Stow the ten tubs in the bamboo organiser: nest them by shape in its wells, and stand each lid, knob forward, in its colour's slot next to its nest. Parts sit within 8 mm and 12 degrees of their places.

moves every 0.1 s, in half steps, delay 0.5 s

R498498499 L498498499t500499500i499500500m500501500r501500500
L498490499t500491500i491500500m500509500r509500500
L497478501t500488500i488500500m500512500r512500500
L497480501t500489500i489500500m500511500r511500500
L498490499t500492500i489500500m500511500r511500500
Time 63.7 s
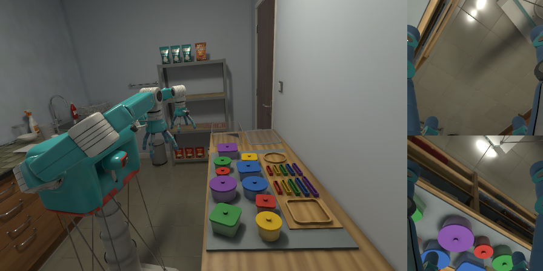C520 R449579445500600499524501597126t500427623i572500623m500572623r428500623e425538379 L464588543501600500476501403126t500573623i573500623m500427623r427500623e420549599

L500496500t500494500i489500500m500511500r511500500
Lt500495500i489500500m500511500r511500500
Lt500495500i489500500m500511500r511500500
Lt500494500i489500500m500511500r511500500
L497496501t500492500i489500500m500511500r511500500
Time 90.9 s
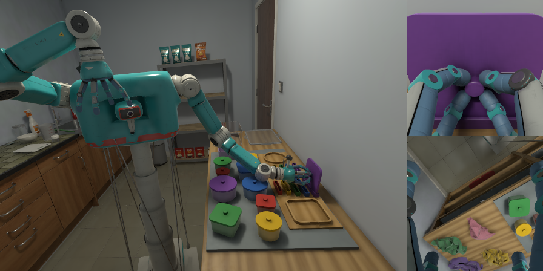C520 R423524403499600500599501514126t500427623i572500623m500572623r428500623e358498398 L615636459599512492503429429018t500515622i516500622m500483622r484500622e515595507

L478486571501500535500t500503501m500498501
L476488566503500536500i502500501r498500501
L471490562502500538500
L469492556500498537500m500499500e532436580
L466492551500498537500e547418577
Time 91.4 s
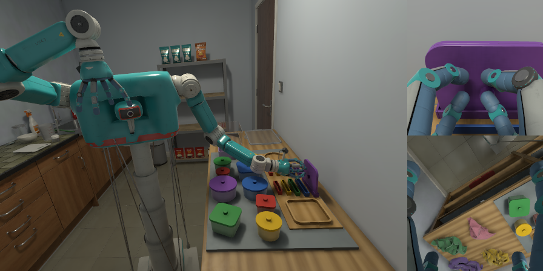C520 R423524403499600500599501514126t500427623i572500623m500572623r428500623e358498398 L610629465597521493510430430022t500518622i518500622m500482622r482500622e508595518

L463492550502498538500e540420566
L460494546502498538500e527432552
L456494540502498538500e516444541
L454494533502500538500
L454494529500500537500
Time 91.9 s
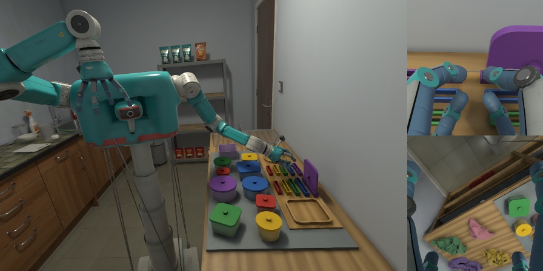C520 R423524403499600500599501514126t500427623i572500623m500572623r428500623e358498398 L603627483585552494532438428027t500520623i521500623m500480623r480500623e511583541

L450496527500498537500
L447498524502498538500
L445496519503498536500
L440498515501498535500e502476512
L439500508500500537500e501484507
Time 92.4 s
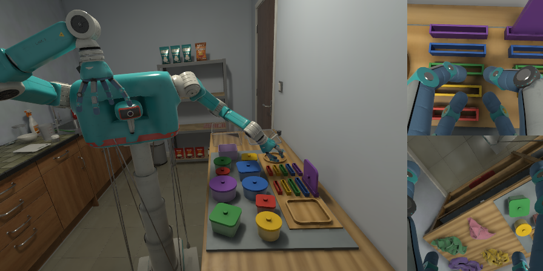C520 R423524403499600500599501514126t500427623i572500623m500572623r428500623e358498398 L591626494562578496552455427027t500520623i521500623m500480623r480500623e518565555

L436500504502500538500
L433500501503498536500
L432502498501498535500
L438506494501498530500
L451508493501500524500e502510494
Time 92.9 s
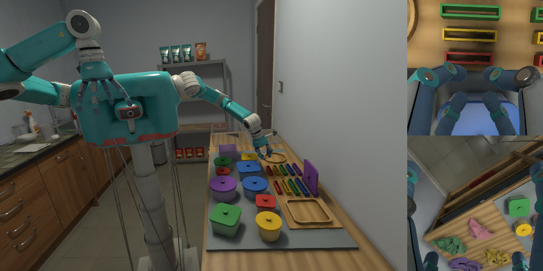C520 R423524403499600500599501514126t500427623i572500623m500572623r428500623e358498398 L575627500533595498565476428027t500520623i521500623m500480623r480500623e520554561

L474504496500500515500
L492500499
hold
hold
L500520500498500499500
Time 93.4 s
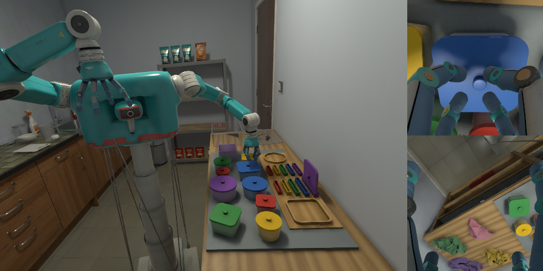C520 R423524403499600500599501514126t500427623i572500623m500572623r428500623e358498398 L556628500500600500569499428027t500520623i521500623m500480623r480500623e522551561

L501538498496500499500t500496500i496500500m500504500r504500500
L499538497t500490500i495500500m500510500r505500500
L500528500t500496500i495500500m500505500r505500500
L500514500t500495500i495500500m500505500r505500500
Lt500502500i495500500m500501499r505500500
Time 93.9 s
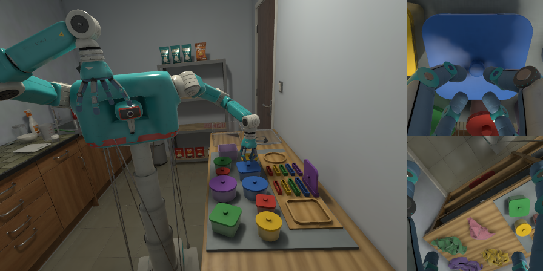C520 R423524404499600500599501514126t500427623i572500623m500572623r428500623e358498398 L553629500494600500569504428027t500520623i521500623m500480623r480500623e522552560

Lt500496498i493500497m500509496r507500497
Lt500485491i479500487m500525485r522500486
L499496502t500475483i468500474m500536472r533500472
L499486497501500498500t500474480i465500470m500538467r536500468
L503466482499500491500t500475481m500537468r535500470
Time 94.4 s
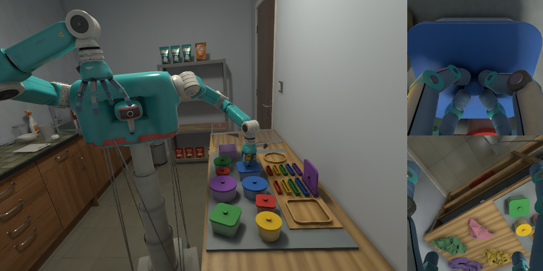C520 R423524404499600500599501514126t500427623i572500623m500572623r428500623e358498398 L553637499495600498569502428017t500514623i516500623m500484624r485500624e521556559

L507452462499500482500e506500496
L512456442500500474500i466500471e513512484
L518466429500500468500e521524470
L522472429499502465500e523528464
L524472434499502465500e523528464
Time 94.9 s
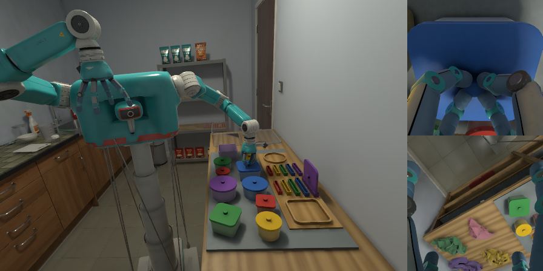C520 R423524404499600500599501514126t500427623i572500623m500572623r428500623e358498398 L553635499496600499569502428012t500512621i513500622m500486623r487500622e521556559

L528474440500500463500
L531476444498500462500
L535482450497502464500
L538490455499502465500
L542498461499502465500e509528463
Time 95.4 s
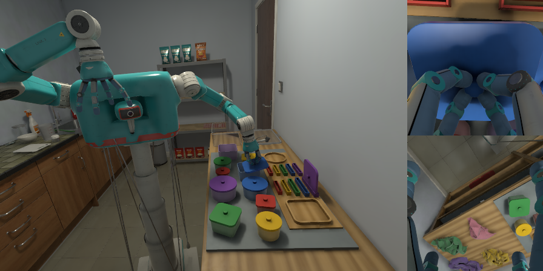C520 R424524403499600500599501514126t500427623i572500623m500572623r428500623e358498398 L559624480527596497566480427012t500512621i513500622m500486623r487500622e527561551

L546502467499502465500e503528467
L551504471499502465500
L554508474500502463500
L558510480498500462500
L562512486497500464500
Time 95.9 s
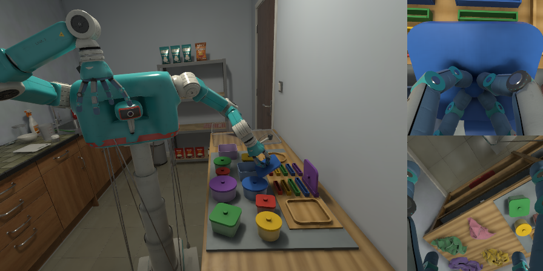C520 R423524403499600500599501514126t500427623i572500623m500572623r428500623e358498398 L568620467555583496556459428012t500512621i513500622m500486623r487500622e532566543

L564512491499502465500
L569512495500502463500
L571514501499502465500
L571516505498502467500
L562524508499502471500
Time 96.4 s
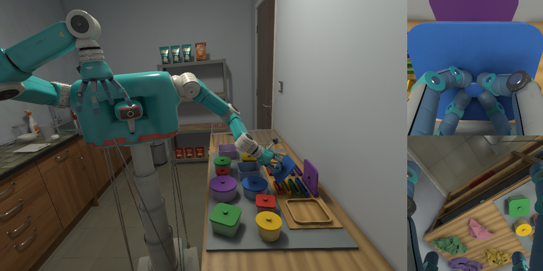C520 R423524403499600500599501514126t500427623i572500623m500572623r428500623e358498398 L584622459580560494538442428012t500512621i513500622m500486623r487500622e533572534

L545532507498502478500
L522520505
L506504502
hold
hold
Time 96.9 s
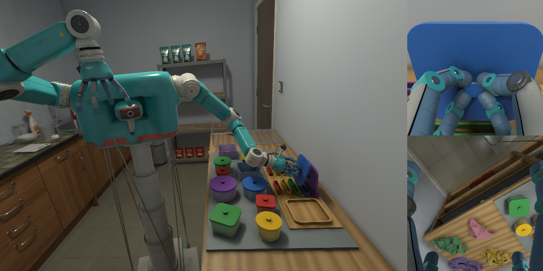C520 R423524403499600500599501514126t500427623i572500623m500572623r428500623e358498398 L603626459595531493517432428012t500512621i513500622m500486623r487500622e533576526

hold
hold
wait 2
L501498503
hold
hold
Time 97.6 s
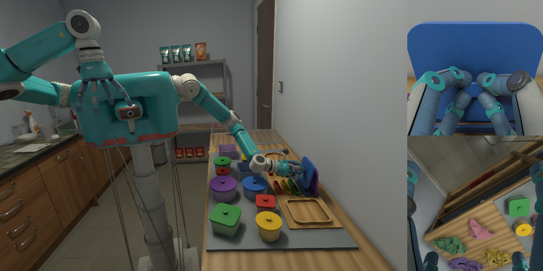C520 R423524403499600500599501514126t500427623i572500623m500572623r428500623e358498398 L608630459597525492512431429012t500512621i513500622m500486623r487500622e533579522

L499496502
L500500500501498498500
L499508497503496499500
L499514497502496501500
L500512500
L502506501
L504502501
L504502500
L500504500
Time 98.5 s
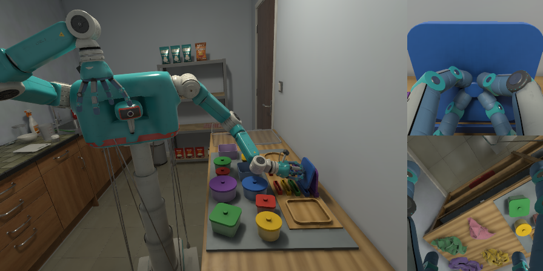C520 R423524403499600500599501514126t500427623i572500623m500572623r428500623e358498398 L608631459597524494513432428012t500512621i513500622m500486623r487500622e533580521

L496510500498500495500
L488518502499498487500
L487520501499500487500
hold
hold
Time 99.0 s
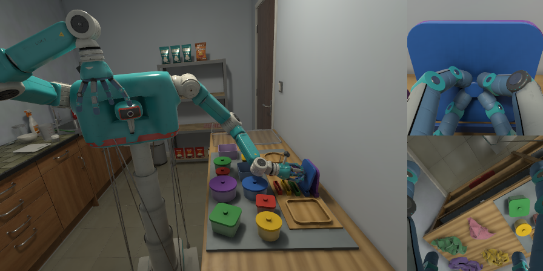C520 R423524404499600500599501514126t500427623i572500623m500572623r428500623e358498398 L609633459597524495513432428012t500512621i513500622m500486622r487500622e532581519

L499496502
hold
Lt500487492i480500487m500522487r520500488
L497498501t500499500i499500500m500501500r501500500
L495496502t500501500i501500500m500499500r499500500
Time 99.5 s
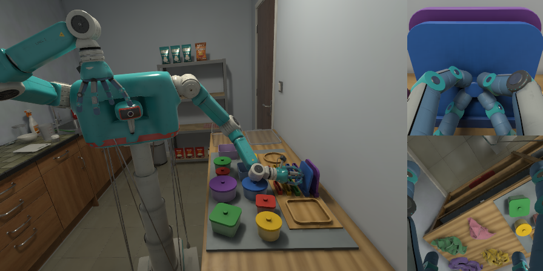C520 R424524403499600500599501514126t500427623i572500623m500572623r428500623e358498398 L607636459599516495508430429012t500512621i513500622m500486622r487500622e530584516

L495496502t500502500i502500500m500498500r498500500
L488496502t500503499i503500499m500497499r497500499
L473494502
L469480507499498502500t500508500i507500500m500493499r493500499e486502524
L477458514495494502500t500516501i515500501m500485500r484500501
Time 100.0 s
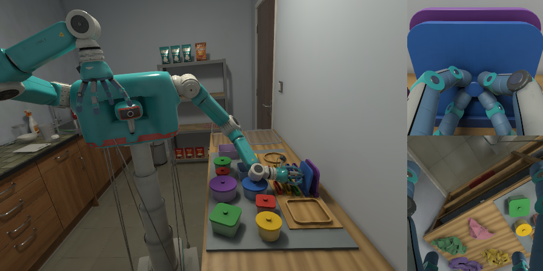C520 R423524403499600500599501514126t500427623i572500623m500572623r428500623e358498398 L607636459599516495508430429015t500513622i515500622m500485623r486500623e530584516

L481452527490486504500t500524501i523500501m500477500r477500501
L475462542484478507500t500527501i528500501m500473501r472500501
L468472552479474509500t500528500i530500500m500471500r471500500
L465476555477474510500t500527500i530500500m500471500r470500500
L465478555477472510500t500524500i526500499m500474499r474500499
